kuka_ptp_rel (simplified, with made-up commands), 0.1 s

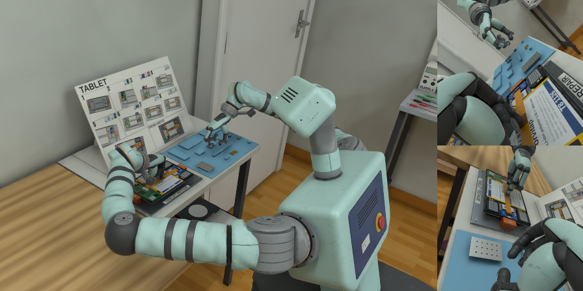R joints 71 65 -28 97 130 -93 13, 571 -192 55, -19 14 -97, 49 87 3, 8, tips 15 25 90, 15 54 91, 5 37 62. L joints 92 54 -63 84 -70 57 113, 619 34 26, 3 -33 -94, -8 94 -33, 0, tips 18 -37 67, 14 -41 105, 5 -37 62. Torso joints 83. Base. Camera -104 866 814, 46 -73 -52, -81 -58 10

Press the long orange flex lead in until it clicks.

R: PTP_REL {A1 -0.50, A2 0.65, A3 0.63, A4 -1.98, A5 3.76, A6 -3.62, A7 -4.15}
R: GRIP(7.8)
L: PTP_REL {A1 -0.11, A2 -0.12, A3 -0.03, A4 -0.13, A5 0.00, A6 -0.06, A7 -0.11}
